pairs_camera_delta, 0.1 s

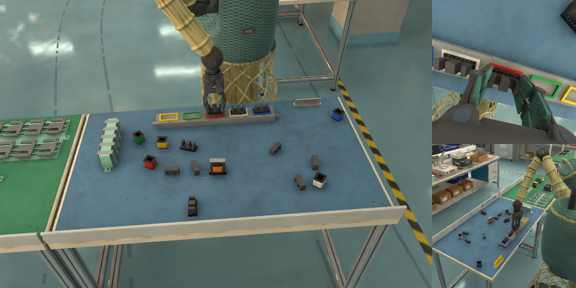R -5 -160 1524, 4 72 69, -100 7 -2, 54. Base. Camera 1027, -4 -71 -70

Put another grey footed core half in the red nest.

position x=+0 y=+4 z=+3 rotation rx=+0.0 ry=+0.1 rz=+0.0 grip=-10 | base forward=+0 left=+0 turn_left=+0.0
